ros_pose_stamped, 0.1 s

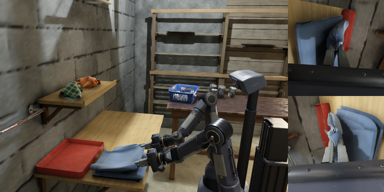R 517 -148 84, 93 -2 -36, -36 1 -93, 7. L 519 43 85, 93 -2 -35, 35 -1 94, 7. Base. Camera 337 1106 770, 14 -95 -27, -99 -15 2
right_pose: {position: {x: 0.5168, y: -0.1483, z: 0.0845}, orientation: {x: -0.577, y: 0.589, z: -0.403, w: 0.398}}
right_gripper: {position: 0.0067}
left_pose: {position: {x: 0.5190, y: 0.0429, z: 0.0847}, orientation: {x: 0.589, y: 0.575, z: 0.398, w: 0.405}}
left_gripper: {position: 0.0072}
base: {forward: 0.0000, left: 0.0000, turn_left: 0.000}

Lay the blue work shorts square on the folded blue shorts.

right_pose: {position: {x: 0.5029, y: -0.1490, z: 0.0700}, orientation: {x: -0.575, y: 0.585, z: -0.409, w: 0.398}}
right_gripper: {position: 0.0056}
left_pose: {position: {x: 0.5049, y: 0.0438, z: 0.0702}, orientation: {x: 0.587, y: 0.573, z: 0.401, w: 0.407}}
left_gripper: {position: 0.0052}
base: {forward: 0.0000, left: 0.0002, turn_left: 0.000}
